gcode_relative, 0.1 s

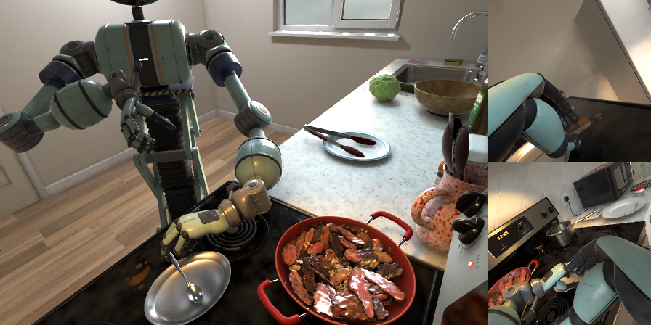R 485 82 227, 36 78 -51, 91 -42 0, 79, tips 15 0 125, 21 94 126, 4 94 125, -12 94 122. L 700 102 33, 15 -60 -79, -35 71 -61, 14, tips 15 -32 124, 23 -61 125, 5 -61 125, -10 -41 61. Camera 1143 236 518, -85 7 -52, 11 99 -6

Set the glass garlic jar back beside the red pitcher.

T1 G91 G1 X0.0 Y0.0 Z0.0 A0.0 B0.0 C0.0 S79.3
T2 G91 G1 X0.0 Y0.0 Z0.0 A0.0 B0.0 C0.0 S16.1
T2 M100 (ring) 0.0 0.0 1.0
